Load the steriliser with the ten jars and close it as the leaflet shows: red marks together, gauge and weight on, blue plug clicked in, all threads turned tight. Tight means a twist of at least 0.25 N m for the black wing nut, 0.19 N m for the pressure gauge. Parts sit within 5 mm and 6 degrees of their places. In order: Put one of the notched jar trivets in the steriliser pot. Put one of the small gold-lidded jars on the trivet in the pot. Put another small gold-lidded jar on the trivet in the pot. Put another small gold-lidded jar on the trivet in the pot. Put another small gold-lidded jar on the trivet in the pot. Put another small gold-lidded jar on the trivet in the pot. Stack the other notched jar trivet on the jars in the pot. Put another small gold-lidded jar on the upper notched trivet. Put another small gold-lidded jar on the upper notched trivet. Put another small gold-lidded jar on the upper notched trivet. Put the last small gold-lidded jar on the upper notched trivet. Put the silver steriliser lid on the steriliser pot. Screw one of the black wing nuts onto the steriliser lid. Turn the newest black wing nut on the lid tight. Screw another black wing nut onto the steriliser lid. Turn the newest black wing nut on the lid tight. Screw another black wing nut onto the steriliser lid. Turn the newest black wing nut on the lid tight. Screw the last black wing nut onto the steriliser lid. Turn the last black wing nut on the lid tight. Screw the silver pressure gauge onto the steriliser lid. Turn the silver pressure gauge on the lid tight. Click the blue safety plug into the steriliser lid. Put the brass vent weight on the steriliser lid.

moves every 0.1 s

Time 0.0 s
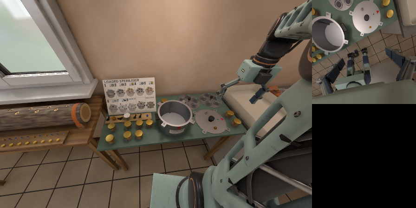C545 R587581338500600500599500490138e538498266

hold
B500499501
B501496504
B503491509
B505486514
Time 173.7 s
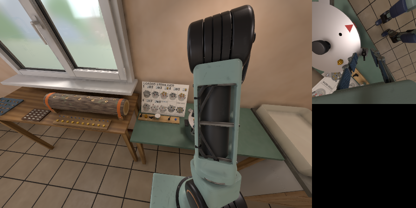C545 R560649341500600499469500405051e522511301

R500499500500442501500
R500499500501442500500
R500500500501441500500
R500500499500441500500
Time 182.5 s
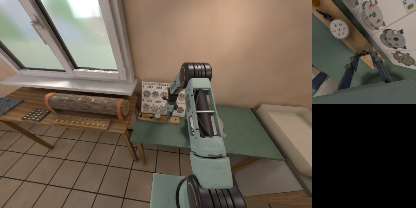C545 R525679391501600500556500583040e529544332

R506453499
R514450498
R522453497499499500500
R531459498499497500500
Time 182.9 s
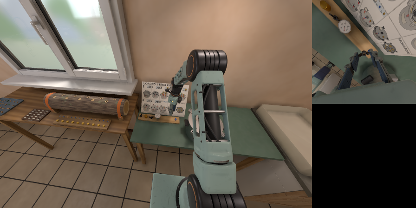C545 R531658391501600500556499583040e532531324

R539466497499497500500
R546473496500497500500
R550479496500497500500
R552484495500496500500
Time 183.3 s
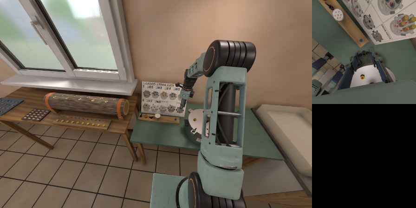C545 R550645389500600500551500586040e542525318

R552486496500496500500
R551486495499497500500
R552486495499497499500
R553486496500496499500
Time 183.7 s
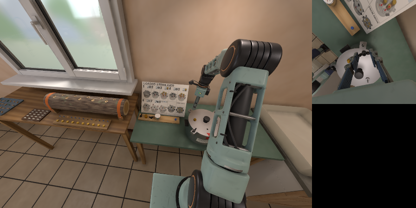C545 R573639387500600499547501588040e553524315

R552486496500496500500
R552486495500497500500
R551487495500497499500
R551491495500496499500
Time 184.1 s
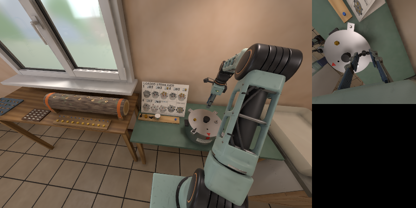C545 R596632385500600499542501591040e563526312

R550499496500496500500
R540517497
R526532498501499499500
R513531500
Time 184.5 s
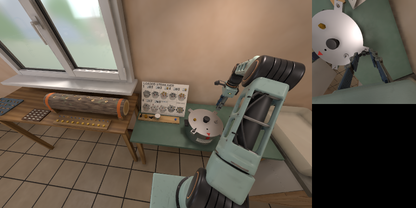C545 R613639384500600499538501593040e573534314

R504520500
R500509500
R499503500
hold
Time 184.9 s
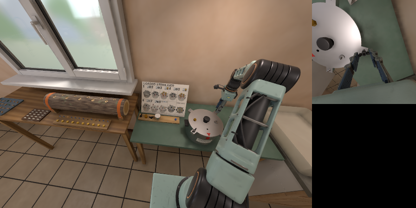C545 R614644384501600500538500593040e574537315

hold
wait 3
R500504500
R500507501
R500508501
